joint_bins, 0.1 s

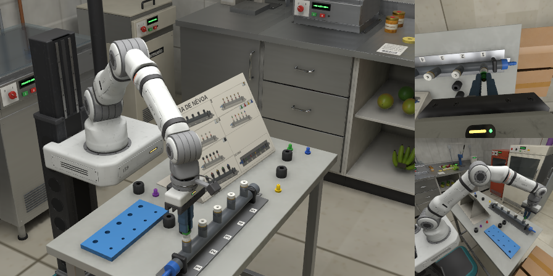R joints 32 45 68 0 67 -32, 626 -349 126, 0 0 -100, 0 -100 0, 11. Torso joints 495. Camera 1303 -1326 987, -47 75 -46, 85 53 -1

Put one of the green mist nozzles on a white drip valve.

128 129 128 128 127 128 17 128
